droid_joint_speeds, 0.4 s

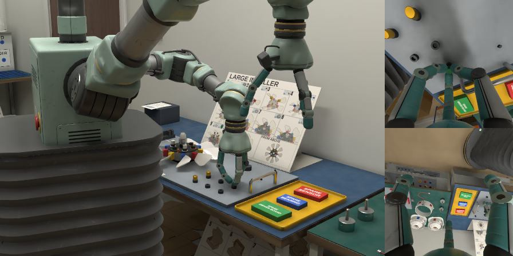R joints -17 132 25 111 -79 94 95, 389 -348 342, 0 0 -100, 0 100 0, 142, tips 0 -82 147, 71 41 147, -71 41 147. L joints 85 19 -101 99 -125 93 74, 471 46 41, 0 0 -100, 93 36 0, 8, tips 0 12 146, 10 -6 146, -11 -6 146. Torso joints 356. Base. Camera -135 -1200 584, 34 90 -27, 93 -36 0

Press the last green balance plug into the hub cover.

[0.00, 0.00, 0.00, 0.00, 0.00, 0.00, 0.01, 0.00, 0.000, 0.000, 0.000, 0.000, 0.000, 0.000, 0.000, 0.000, 0.000, 0.29, 0.21, 0.07, 0.27, 0.19, 0.16, 0.16, 1.00, 0.000, 0.000, 0.000, 0.000, 0.000, 0.000, 0.000, 0.000, 0.000, 0.002, 0.000, 0.000, 0.000]
